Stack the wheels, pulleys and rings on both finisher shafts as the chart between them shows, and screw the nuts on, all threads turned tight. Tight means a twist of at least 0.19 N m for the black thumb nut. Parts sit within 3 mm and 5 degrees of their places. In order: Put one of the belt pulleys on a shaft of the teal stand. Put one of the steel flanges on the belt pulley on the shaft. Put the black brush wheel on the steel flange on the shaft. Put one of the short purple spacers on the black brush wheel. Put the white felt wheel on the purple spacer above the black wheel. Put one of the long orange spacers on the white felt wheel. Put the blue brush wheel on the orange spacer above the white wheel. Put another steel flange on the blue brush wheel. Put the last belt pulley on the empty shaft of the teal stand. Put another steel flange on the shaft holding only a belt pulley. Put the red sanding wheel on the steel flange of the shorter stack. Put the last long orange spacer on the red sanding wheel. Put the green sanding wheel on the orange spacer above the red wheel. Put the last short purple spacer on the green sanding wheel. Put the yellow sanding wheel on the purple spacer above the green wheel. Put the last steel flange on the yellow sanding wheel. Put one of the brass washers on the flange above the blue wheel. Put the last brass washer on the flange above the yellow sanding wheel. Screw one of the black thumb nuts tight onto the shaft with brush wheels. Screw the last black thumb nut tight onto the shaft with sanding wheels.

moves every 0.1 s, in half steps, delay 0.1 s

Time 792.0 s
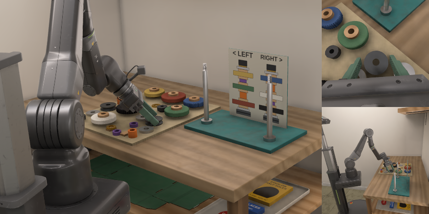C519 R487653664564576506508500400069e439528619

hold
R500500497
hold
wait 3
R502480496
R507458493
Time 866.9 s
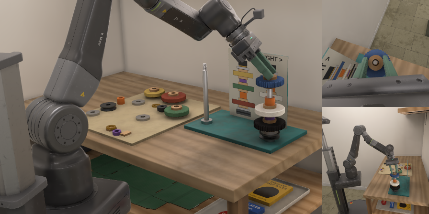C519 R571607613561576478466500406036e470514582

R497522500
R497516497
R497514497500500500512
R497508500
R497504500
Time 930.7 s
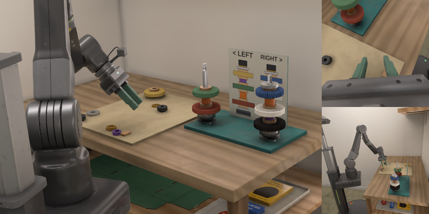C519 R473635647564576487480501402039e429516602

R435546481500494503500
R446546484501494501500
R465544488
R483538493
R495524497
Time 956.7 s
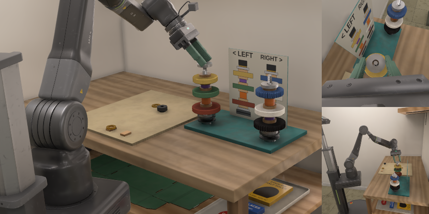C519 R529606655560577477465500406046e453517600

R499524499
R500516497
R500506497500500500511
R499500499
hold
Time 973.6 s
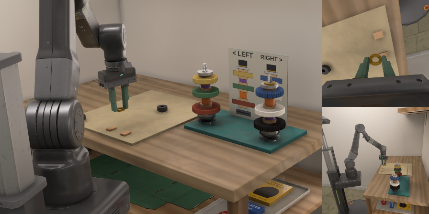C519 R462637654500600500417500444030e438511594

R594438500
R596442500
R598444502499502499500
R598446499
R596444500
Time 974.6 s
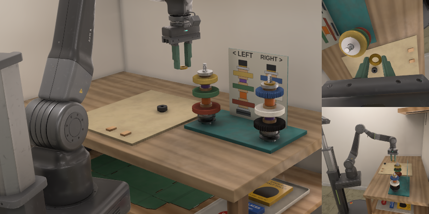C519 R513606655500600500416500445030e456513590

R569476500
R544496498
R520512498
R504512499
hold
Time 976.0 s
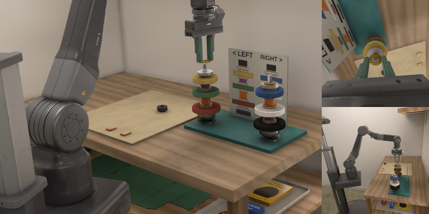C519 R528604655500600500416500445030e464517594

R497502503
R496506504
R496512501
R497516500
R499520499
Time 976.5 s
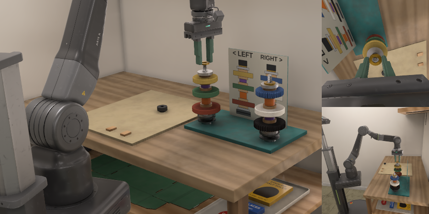C519 R527606656500600500416500445030e464517595

R499524499
R497520497
R497512497500500500512
R499504499
R499502499
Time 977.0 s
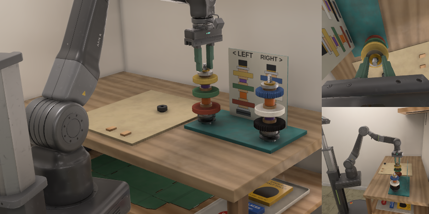C519 R527611656500600500416500445030e465518596

hold
R497500500
hold
hold
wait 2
R497480500
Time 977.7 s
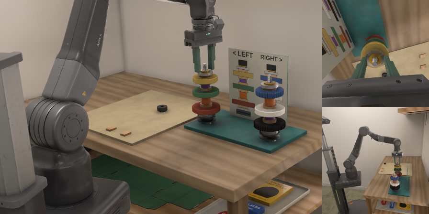C519 R527611656500600500416500445042e465518596

R494466502501502499500
R481472514501506499500
R466492531500510500504
R452520548500516500500
R443540556500520500500
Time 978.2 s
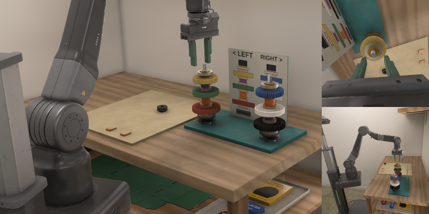C519 R524607660500600500414500449042e463518596

R440554559500520500500
R440558559501520501500
R440562556501520501500
R443562553500518500500
R447562549500516500500
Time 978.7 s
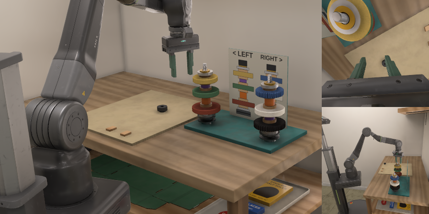C519 R508621675500600500406500465046e459523607

R452560548503516500500
R456558544503516500500
R459556539500514500500
R465556533500510500500
R470554527500508500500
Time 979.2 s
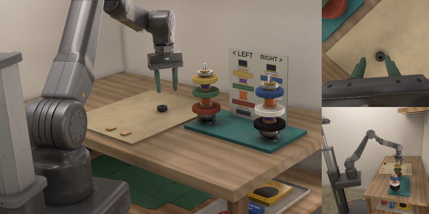C519 R496637688500600500402500479046e455531619

R482548516501506501500
R493538507
R497520500
R499504499501500499500
hold
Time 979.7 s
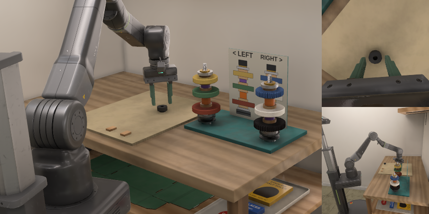C519 R492649692500600500401500484046e455537625

hold
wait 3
R501498499
hold
R500500497
hold
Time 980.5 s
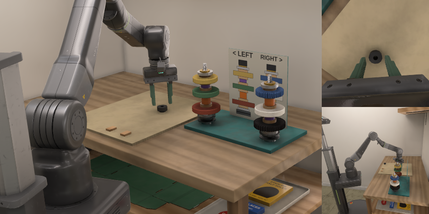C519 R492649692500600500401500484046e455537625

hold
R499512499
R500524497
R500522497
R500512497499500501479
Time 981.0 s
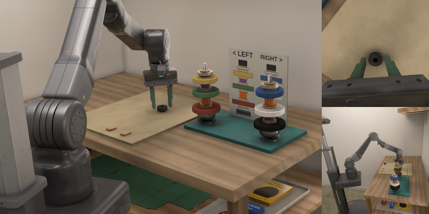C519 R492652692500600500401500484046e455538626

R499506499
hold
hold
hold
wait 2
R501478499
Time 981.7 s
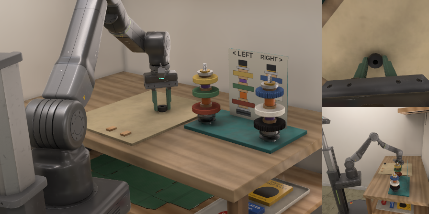C519 R492654692500600500401500484034e455539627

R506456495
R521432487
R537420478
R554414471
R563418465
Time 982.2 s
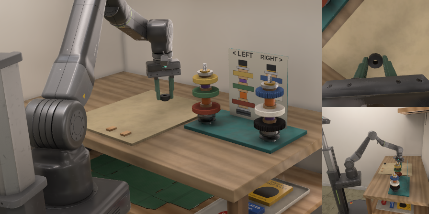C519 R496641690500600500401500484034e456534621

R567422462
R569424460
R570428459
R572430460
R572432458
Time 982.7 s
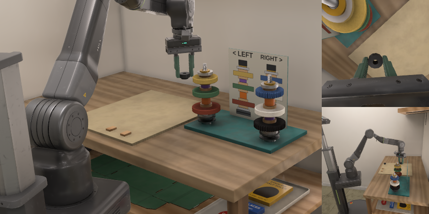C519 R514620680500600500401500484034e463527611

R574434453
R574438448
R571444442
R569450436
R569456430
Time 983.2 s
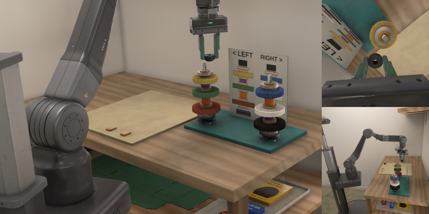C519 R534604668499600500401499484034e470525604

R565464423
R563472417
R558482411500498497500
R555490408
R548496407
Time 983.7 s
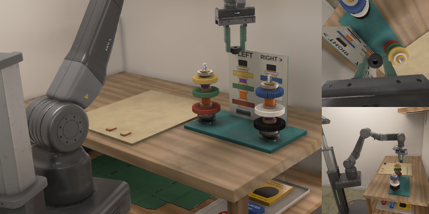C519 R552596647500600500401500483034e477523594

R544502408
R541508410
R539508417
R534512424
R529518434
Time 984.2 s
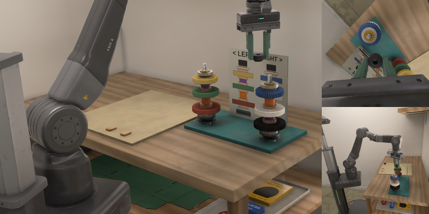C519 R565597623500600500401500483034e482521584

R520524456
R508526479
R499516493
R497504497
R499498499500500500500
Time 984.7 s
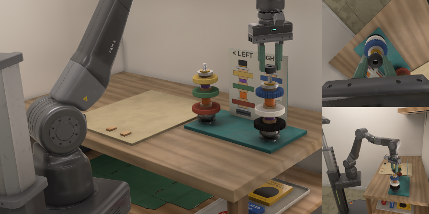C519 R570603613500600500401500483034e485521581

hold
hold
R496500498
R496504498
R496506498
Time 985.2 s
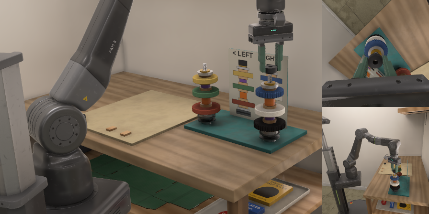C519 R570603613500600500401500483034e486522581

R496506498
R497506500
R497506500
R497506500
R496506498
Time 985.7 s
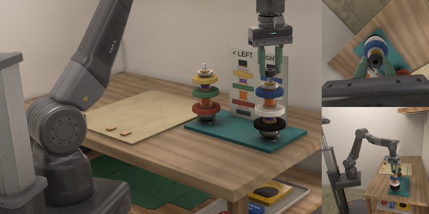C519 R570605613500600500401500483034e486522581

R496506498
R499506499
R499506499
R499504499
R499502499
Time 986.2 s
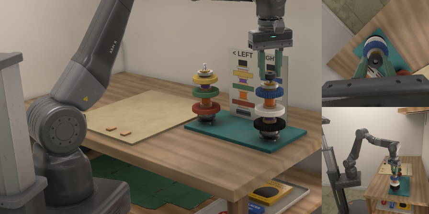C519 R570607613500600500401500483034e486522582

hold
hold
R499502499500522500500
R497502500500548500500
R497502500500578500500
R497502500500600500500
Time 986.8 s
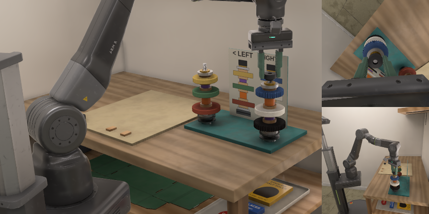C519 R570607613500600500400500499034e486522582

R497502500500612500500
R497502500500614500500
R497502500500612500500
R497502500500612500500
R497502500500614500500
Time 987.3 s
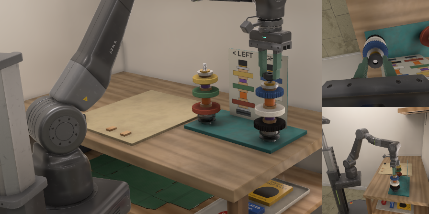C519 R570607613500600500443500582034e486522582

R496502501500614500500
R496502501500614500500
R496502501500612500500
R497502503500612500500
R499502501501614499500
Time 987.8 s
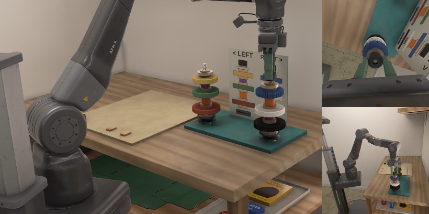C519 R570608613500600500541500591034e486522582

R499502501501614499500
R499502501500614500500
R499502501500612500500
R499502501501612499500
R499502501501614499500
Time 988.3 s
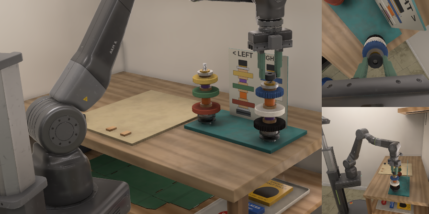C519 R570608613500600500599500512034e487523582

R499502501500610500510
R499502501500590500500
R499502501501566499500
R499502501501536499500
R497498500500514500500
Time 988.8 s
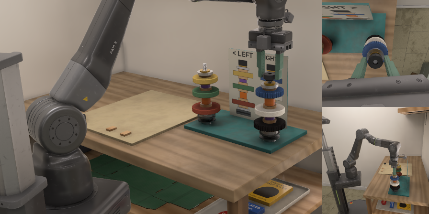C519 R570608614500600500574500433044e487523582

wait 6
R496498498
hold
hold
hold
R496498498500476500500
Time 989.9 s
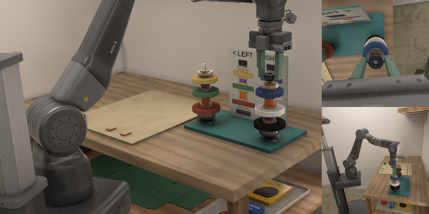C519 R570608614500600500570500428044e487523582

R496498498500450500500
R496498498501422499500
R496498498501400499500
R496496498500388500500
R497498500499386499500
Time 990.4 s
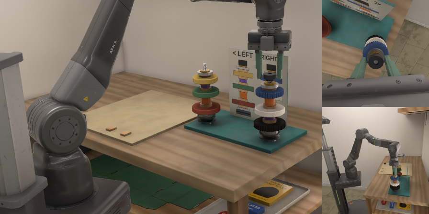C519 R569608614500600500596500474044e486522582

R497498500499386499500
R496498498500388500500
R497498497500388500500
R499498499500386500500
R497498500500386500500
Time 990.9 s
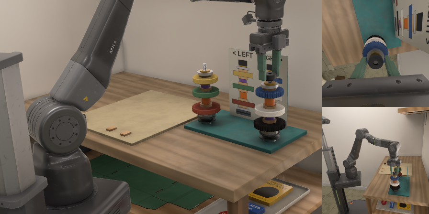C519 R569608614500600500571500570044e486522582

R497498500500386500500
R496498498500388500500
R497498497500388500500
R499498499500386500500
R497498500499386499500
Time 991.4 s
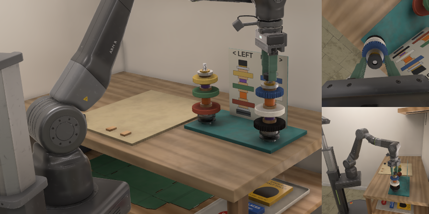C519 R569608614500600500475500597044e486522582

R497498500499386499500
R496498498500388500500
R497498497500388500500
R499498499500386500500
R497498500500386500500
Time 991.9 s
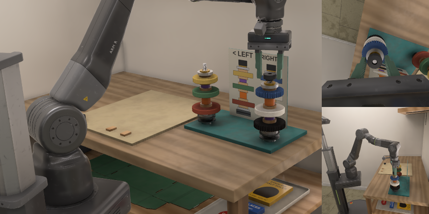C519 R569608613500600500404500528044e486522582

R497498500500386500500
R497498500501388499500
R497498500501388499500
R496498498500386500500
R497498497499386499500
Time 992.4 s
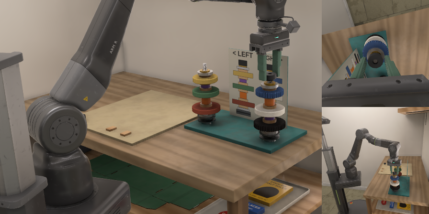C519 R569608614500600500428500431044e486522582

R499498499499386499500
R497498500500390500480
R497498500500410500500
R497498497501440499500
R496498498501488499500
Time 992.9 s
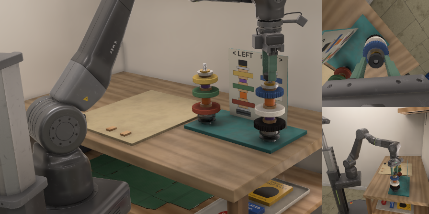C519 R569608614500600499517500402044e486523582

R496498498500536500500
R496498501500576500500
R497498500500602500500
R497498500501612501500
R497498500501614501500
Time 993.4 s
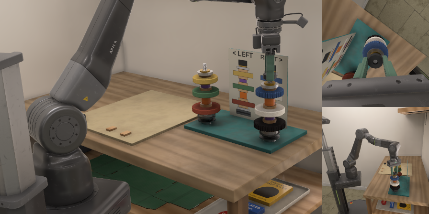C519 R569608613500600500480500402034e486522582

R497498500500614500500
R497498500500614500500
R496498498501614501500
R496498498501612501500
R496498498500612500500
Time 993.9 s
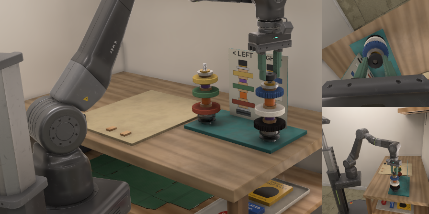C519 R570608614500600500405500468034e486522582

R494498500500614500500
R494498500501614501500
R494498500501614499500
R494498500501614499500
R494498500501614501500
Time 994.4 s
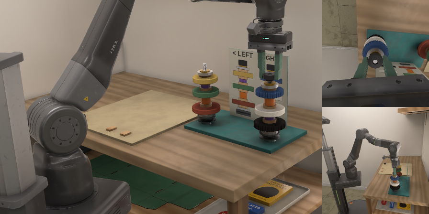C519 R570608613500600500425500566034e486522582

R494498500501612501500
R494498500500612500500
R494498500501614501500
R494498500503614500500
R493498501501614499500
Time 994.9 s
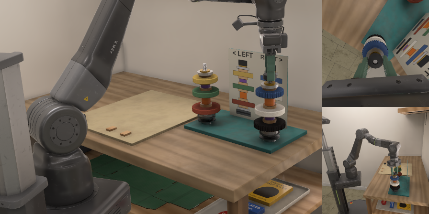C519 R570608613500600500519500598034e486522582

R493498501503614500500
R494498502503612500500
R494498502501612499500
R494498502501614499500
R496498501501614499500
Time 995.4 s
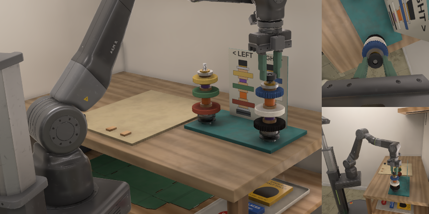C519 R570608613500600499594500533034e486522582

R496498501501612499500
R496498501501610499510
R496498501501590499500
R496498501501566499500
R496498501501536499500
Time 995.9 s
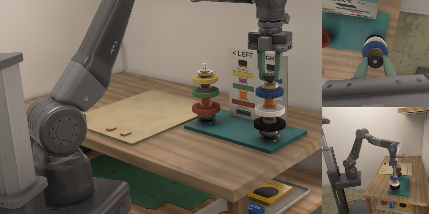C519 R569608613499600500580500440034e486523582

hold
hold
hold
hold
R497498500500476500500
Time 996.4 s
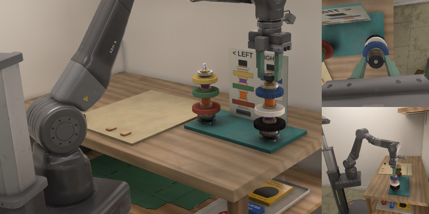C519 R569608614500600500570500429044e486522582

R497498500500450500500
R497498500500422500500
R499498499499400499500
R499498499499390499500
R496498498500386500500
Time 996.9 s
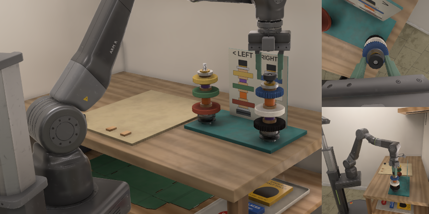C519 R569608614500600500599500484044e486522582

R496498498500386500500
R496498498500388500500
R497498500500388500500
R499498499500386500500
R499498499500386500500
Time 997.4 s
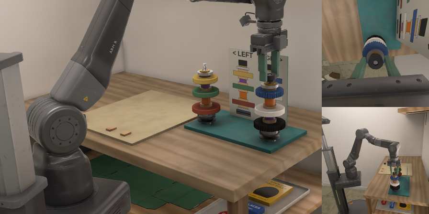C519 R569608614500600500564500577044e486522582

R497498500500386500500
R497498500500388500500
R496498498500388500500
R497498497500386500500
R497496500500386500500
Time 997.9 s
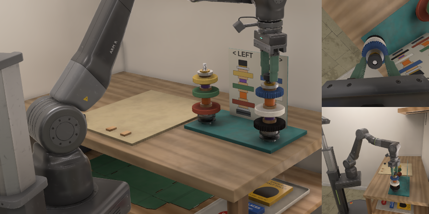C519 R569609614500600500465500594044e486522582

R497498500500388500500
R497498500500388500500
R497498497500386497500
R497498497500386497500
R496498498500386500500
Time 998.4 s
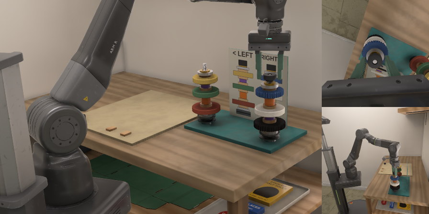C519 R569608613500600500401500517044e486522582

R497498500500388500500
R497498500500388500500
R497498500499386499500
R497498500499386499500
R497498497500388500500
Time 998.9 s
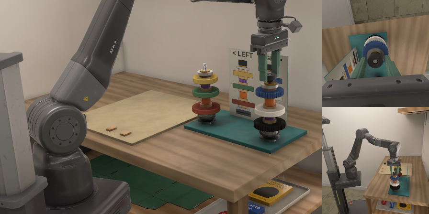C519 R569608614500600500436500423044e486522582

R497498497500388500500
R499498499500390500480
R497498500500410500500
R497498500500438500500
R496498498501488499500
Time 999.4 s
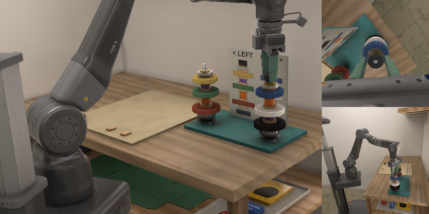C519 R569608614500600499522500402044e486523582

R497498500501536499500
R496498501500576500500
R496498501500602500500
R497498500501612501500
R497498500501614501500
